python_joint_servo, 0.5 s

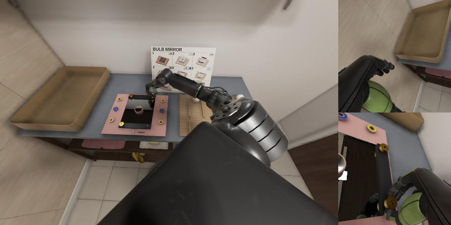R joints 27 47 -27 86 50 -56 3, 549 -346 44, 2 0 -100, 98 22 2, 21, tips 15 27 125, 24 63 126, 6 63 126, -10 40 66, -21 39 60. L joints 114 62 -73 111 86 -97 48, 442 273 450, 0 0 -100, -100 0 0, 96, tips 15 12 123, 21 -106 124, 4 -106 125, -13 -107 122, -28 -104 102. Torso joints 461. Base. Head -44 55. Camera 75 -50 619, 41 -40 -82, -69 -72 0
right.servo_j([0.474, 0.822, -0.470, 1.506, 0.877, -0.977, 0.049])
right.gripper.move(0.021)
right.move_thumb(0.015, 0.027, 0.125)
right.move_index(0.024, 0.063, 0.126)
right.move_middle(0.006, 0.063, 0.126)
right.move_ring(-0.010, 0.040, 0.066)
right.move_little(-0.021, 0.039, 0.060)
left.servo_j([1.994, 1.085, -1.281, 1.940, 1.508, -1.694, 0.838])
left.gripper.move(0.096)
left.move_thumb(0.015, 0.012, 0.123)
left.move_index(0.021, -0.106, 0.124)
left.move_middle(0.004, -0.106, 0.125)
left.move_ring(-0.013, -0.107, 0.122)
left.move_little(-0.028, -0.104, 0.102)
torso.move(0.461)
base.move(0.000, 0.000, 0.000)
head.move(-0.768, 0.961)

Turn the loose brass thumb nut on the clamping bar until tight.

right.servo_j([0.438, 0.791, -0.444, 1.569, 0.678, -1.029, 0.312])
right.gripper.move(0.003)
right.move_thumb(0.018, 0.055, 0.114)
right.move_index(0.021, 0.048, 0.120)
right.move_middle(0.006, 0.050, 0.119)
right.move_ring(-0.010, 0.040, 0.062)
right.move_little(-0.020, 0.040, 0.055)
head.move(-0.765, 0.961)
